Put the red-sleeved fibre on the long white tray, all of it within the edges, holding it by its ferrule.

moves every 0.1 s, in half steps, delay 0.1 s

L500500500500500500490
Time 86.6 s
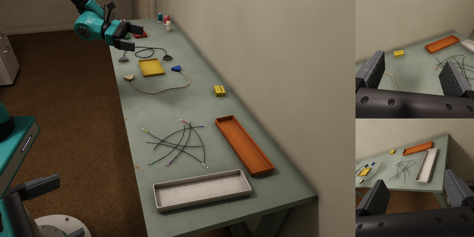C539 R459597307575519563558527423094 L466593479597515483480522405094

L508504493501502503500
L521512481503506508484
L538526465505510516500
L554538451506514523489
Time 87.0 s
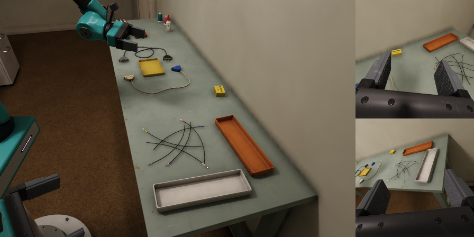C539 R459597307575519563557527423094 L469595476596520480476522405075

L562550444508516529500
L565558443509518531489
L563562442509518531500
L560564443509518531500
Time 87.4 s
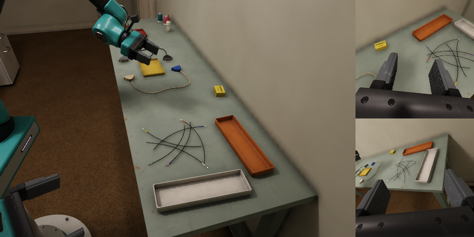C539 R459597307575519563557527423094 L482606464586540470460520411055

L555564449510518530490
L549560457509516527500
L544560457507514526489
L540560462508512524500
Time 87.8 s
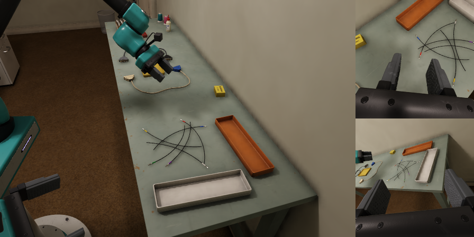C539 R459598307575519563557527423094 L494620454572559462445515418041

L540564462508514524500
L537570463509514527490
L538580461510516530500
L537586463508516529500
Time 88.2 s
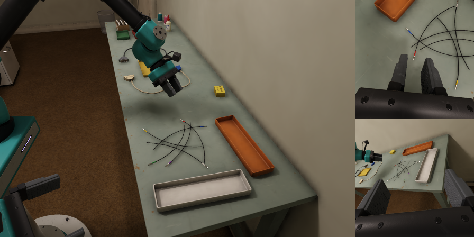C539 R459597307575519563557527423094 L503634446555573459434508426025

L531588466508514524500
L523578473506510519500
L514558485
L509538491
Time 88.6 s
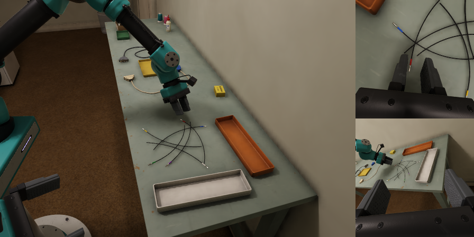C539 R459597307575519563557527423094 L509651439538582458426500432025

L502516496
hold
hold
hold
L500502500502500501488
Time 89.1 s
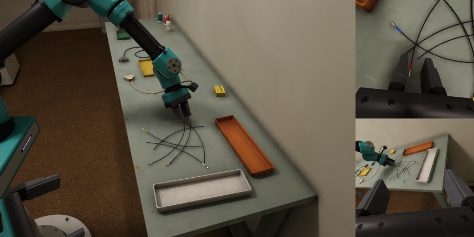C539 R459597307575519563557527423094 L510655438538582458426500432025

L501504503
L503506504500502500500
L503508504
L501508503
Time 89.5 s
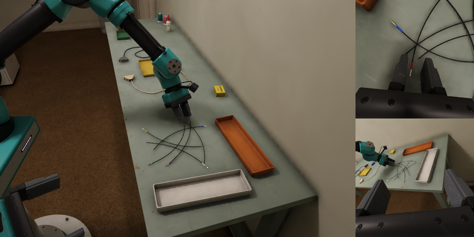C539 R459597307575519563558527423094 L510655439538583459426500433025

L501508503
L501508503
L501510503
L500508500
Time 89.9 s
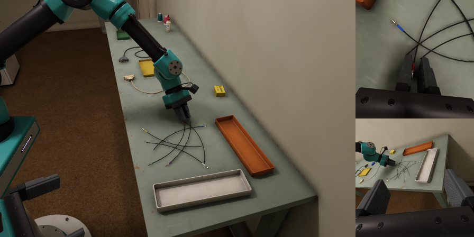C539 R459598307575519563557527423094 L511657439538583458426500433013

L500508500
L500508500
L500510500
L500508500
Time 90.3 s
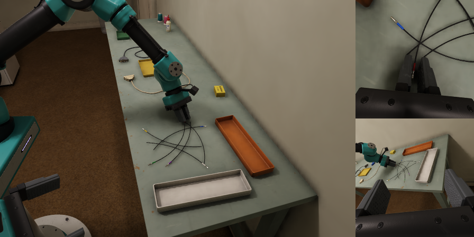C539 R459597307575519563557527423094 L511659439538583458426500433013

L500508500
L500500500
hold
hold
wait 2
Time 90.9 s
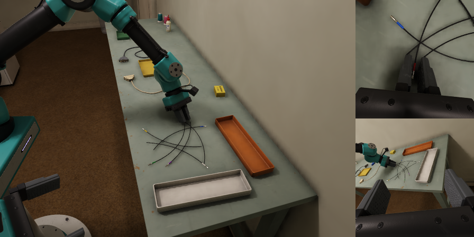C539 R459597307575519563558527423094 L510660439538583458426500433013

hold
L500500500500500500487
hold
hold
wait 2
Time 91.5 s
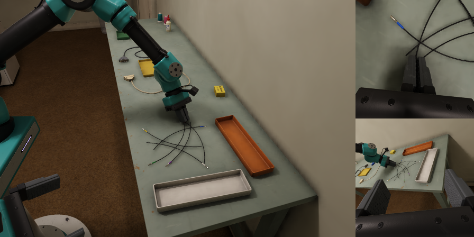C539 R459598307575519563557527423094 L510660439538583458426500433003

hold
L500484500
L500466500
L501444498
L499432497
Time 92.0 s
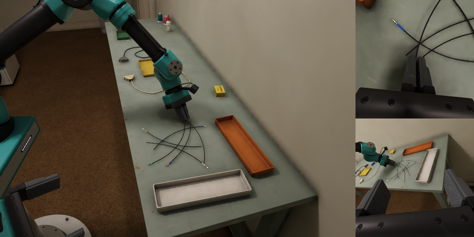C539 R459597307575519563558527423094 L510656439538583458426500433003

L497424492
L498428486
L500444482
L499466484
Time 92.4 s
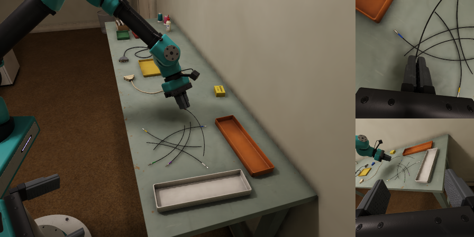C539 R459597307575519563558527423094 L510641438538583459426500433003

L499484488
L499496497
hold
hold
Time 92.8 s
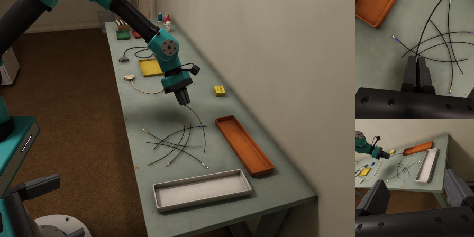C539 R459597307575519563558527423094 L510636435538583458426500433003

L500498491496496498500
L499494479494492495500
L498492461488484492500
L498490447485478490500
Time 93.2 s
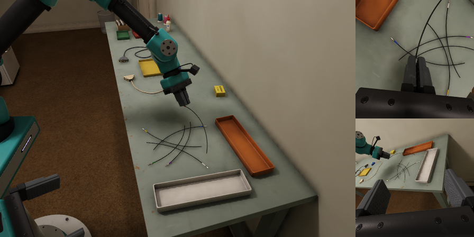C539 R459597307575519563558527423094 L510635432542580458429500430003

L498488438485474490500
L496488433483470489500
L494490428485468490500
L494492428488466492500
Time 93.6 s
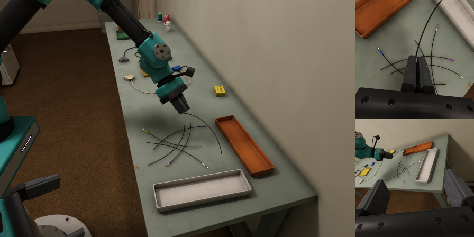C539 R459597307575519563557527423094 L509633419557571459445495416003

L494492428489466495500
L495494426491464495500
L495494426496464495500
L494496428498464499500
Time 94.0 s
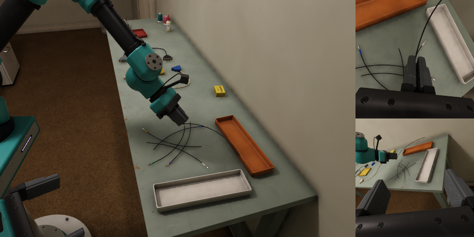C539 R459598307575519563557527423094 L508632402569566471469491405003

L493498429499462502500
L492498428499462502500
L491498430501464503500
L492502433502464505500
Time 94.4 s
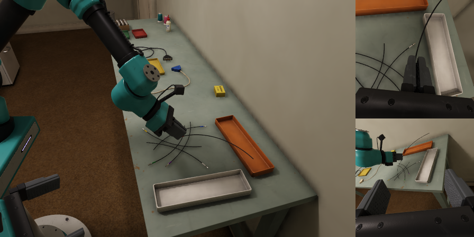C539 R459597307575519563557527423094 L507631387574567491496491400003

L492504433501462507500
L492504436500464509500
L491506435501464512500
L491508439501466512500
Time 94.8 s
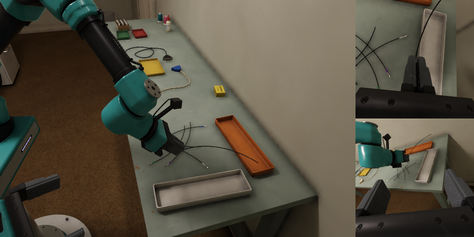C539 R459598307575519563557527423094 L505632373569571512525493403003

L491510444498468513500
L490512445497468514500
L491518453499472515500
L491522460499476515500
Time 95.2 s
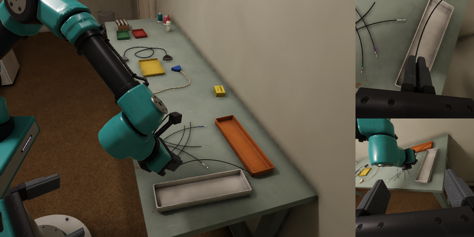C539 R459597307575519563557527423094 L503634361557578527548496412003

L494528472498480513500
L496534478497486510500
L497548487499492506500
L498554495
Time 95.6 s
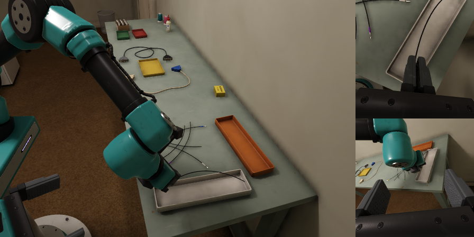C539 R459597307575519563557527423094 L501641355546583533559500420003

L500550500
L500536500
L502520501
hold
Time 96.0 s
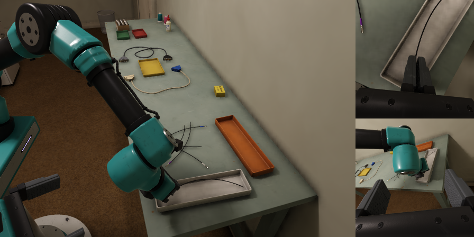C539 R459597307575519563557527423094 L501650355545583534560500420003

hold
hold
L495508504
L491518509
L492528507
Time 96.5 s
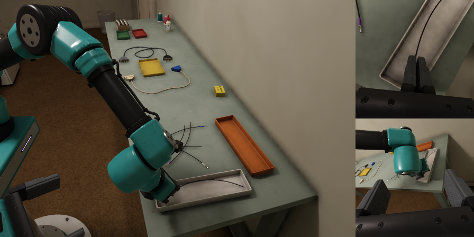C539 R459597307575519563557527423094 L501651355545583534560500420003

L496532503
L500528500
L500520500
L500510500
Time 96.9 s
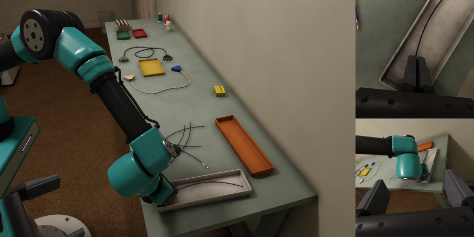C539 R459598307575519563557527423094 L500657356545583534560500420003

hold
hold
L500500500500500500510
L500500500500500500507
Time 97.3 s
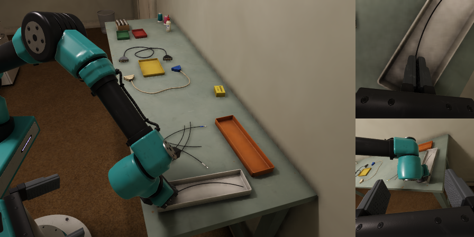C539 R459597307575519563557527423094 L500658356545583534560500420003

hold
hold
L500490500
L500474500
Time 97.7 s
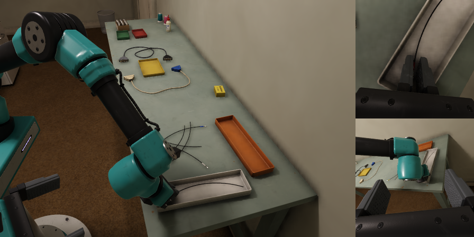C539 R459597307575519563557527423094 L500658356545583534560500420010

L497450501
L492428503
L482414509500500500515
L468418515
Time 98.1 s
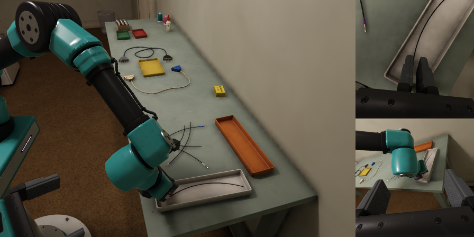C539 R459597307575519563558527423094 L499648356545583534560500420010

L464438518500500500531
L467460517
L478482511
L491492504
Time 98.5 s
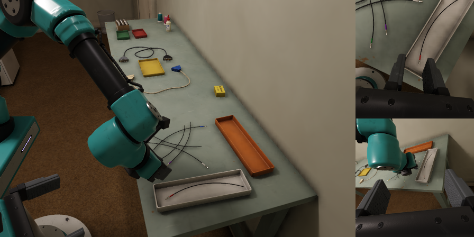C539 R459598307575519563558527423094 L492635360545583533559500420036

hold
L500500500
hold
hold
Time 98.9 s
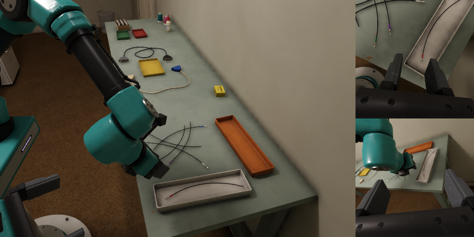C539 R459598307575519563558527423094 L491633360545583534560500420041

hold
hold
hold
hold
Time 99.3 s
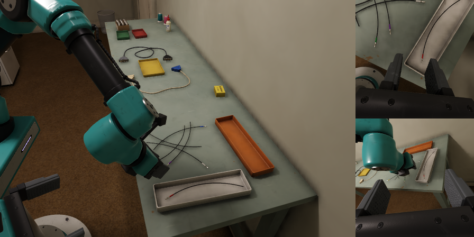C539 R459597307575519563557527423094 L491633360545583534560500420041

hold
hold
hold
hold
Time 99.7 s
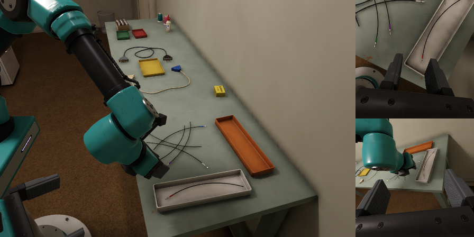C539 R459597307575519563557527423094 L491633360545583534560500420041

done
